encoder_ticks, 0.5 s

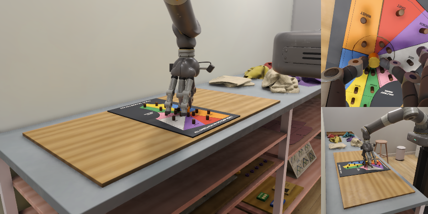R joints -46 74 -65 105 59 77 169, 583 2 51, -3 4 -100, -44 90 5, 21, tips 0 -24 176, 30 95 177, 0 20 178, -30 94 177. Torso joints 808. Base. Camera -153 670 315, 77 -58 -26, -60 -80 -3
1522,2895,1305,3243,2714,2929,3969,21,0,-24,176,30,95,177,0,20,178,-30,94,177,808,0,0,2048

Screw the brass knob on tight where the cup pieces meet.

1525,2881,1312,3243,2699,2920,3917,29,0,-29,176,30,96,176,0,24,178,-30,94,176,808,0,0,2048
